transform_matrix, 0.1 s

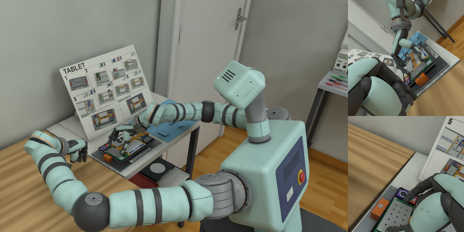R 609 109 34, 1 47 -88, 100 -1 0, 29, tips 13 11 104, 13 69 105, 6 36 59. L 609 263 72, 2 -32 -95, -8 94 -32, 0, tips 18 -37 67, 15 -40 104, 5 -37 62. Base. Camera -104 866 814, 46 -73 -52, -81 -58 10
right matrix: 0.004 1.000 0.007 0.609 0.883 -0.007 0.470 0.109 0.470 0.005 -0.883 0.034; gripper: 0.029; thumb: 0.013 0.011 0.104; index: 0.013 0.069 0.105; middle: 0.006 0.036 0.059
left matrix: -0.996 -0.082 0.025 0.609 -0.085 0.943 -0.323 0.263 0.003 -0.324 -0.946 0.072; gripper: 0.000; thumb: 0.018 -0.037 0.067; index: 0.015 -0.040 0.104; middle: 0.005 -0.037 0.062
base: 0.000 0.000 0.000

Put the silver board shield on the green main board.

right matrix: 0.003 1.000 0.007 0.605 0.883 -0.006 0.470 0.092 0.470 0.005 -0.883 0.058; gripper: 0.035; thumb: 0.013 0.007 0.104; index: 0.013 0.071 0.105; middle: 0.006 0.036 0.061
left matrix: -0.996 -0.081 0.026 0.610 -0.085 0.943 -0.321 0.224 0.001 -0.322 -0.947 0.069; index: 0.015 -0.041 0.105; middle: 0.005 -0.036 0.062
